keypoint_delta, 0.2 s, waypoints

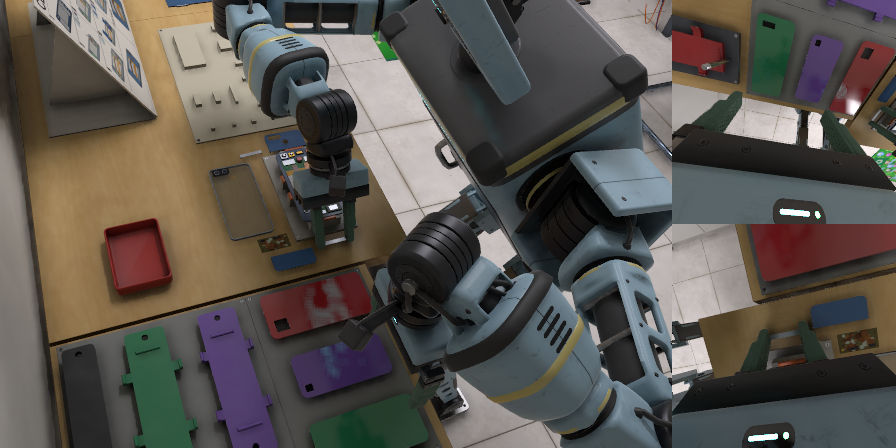R 79 850 637, 15 91 -39, -93 0 -36, 40. L 144 715 360, 0 100 0, -36 0 93, 110. Base. Camera 867, 7 79 61, 100 -9 0

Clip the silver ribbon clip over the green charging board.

R500493501495499497505499501 B500500500
